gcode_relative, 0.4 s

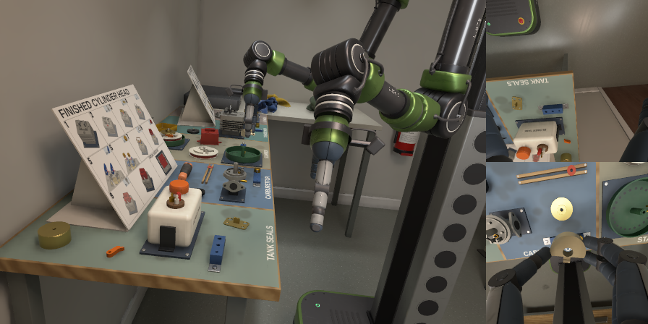R 512 -29 160, 0 -1 -100, -2 -100 1, 40, tips 0 -29 146, 12 29 147, -12 28 147. L 366 485 177, 0 0 -100, 17 99 0, 126, tips 0 103 127, 12 -103 129, -12 -103 128. Base. Camera 480 1009 426, 4 -94 -34, -99 -7 9

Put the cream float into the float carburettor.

T1 G91 G1 X4.3 Y90.7 Z0.9 A-0.3 B-0.4 C7.9 S25.5
T2 G91 G1 X0.0 Y0.3 Z-0.2
